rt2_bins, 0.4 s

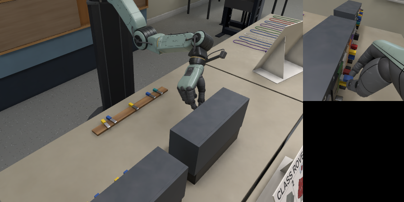R 743 353 145, 35 24 -91, 57 -82 0, 0, tips 18 42 148, 22 68 150, 8 54 76, -14 52 67. Base. Camera 1485 90 754, -79 8 -60, 11 99 0

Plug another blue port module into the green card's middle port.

0 133 133 128 128 128 128 255 129 128 128 128 128 128 128 128 128 128 128 128 128 128 128
